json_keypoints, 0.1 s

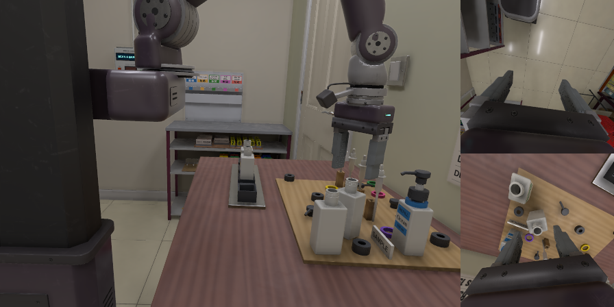R -23 -567 154, 0 0 -100, 86 52 0, 64. L 442 245 273, 0 0 -100, 0 100 0, 94. Base. Camera -554 -312 310, 97 -2 -25, -1 -100 4
{"right": {"points": [-23.9, -566.3, 273.6, -59.5, -588.4, 153.6, 12.7, -545.0, 153.7]}, "left": {"points": [441.9, 245.2, 393.1, 441.7, 302.2, 273.2, 441.7, 188.2, 273.1]}, "base": [0.0, 0.0, 0.000]}

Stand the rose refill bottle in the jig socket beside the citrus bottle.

{"right": {"points": [-24.0, -565.9, 267.7, -59.7, -588.0, 147.7, 12.5, -544.6, 147.7]}, "left": {"points": [441.8, 244.9, 393.3, 441.6, 302.0, 273.3, 441.6, 188.0, 273.2]}}
